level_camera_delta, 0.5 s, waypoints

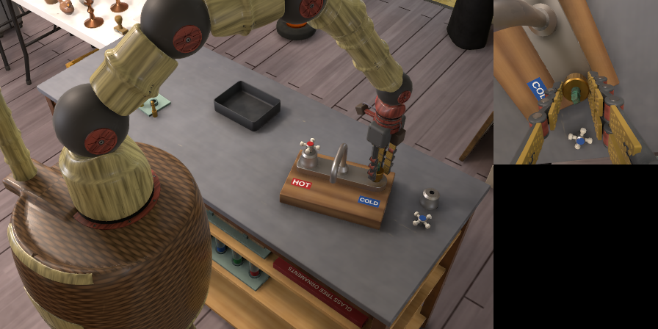R 312 1077 1006, 0 100 0, 72 0 69, 34. Base. Camera 1178, -3 72 69, 100 4 0

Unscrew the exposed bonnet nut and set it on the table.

R498501501500369500492 B500500500
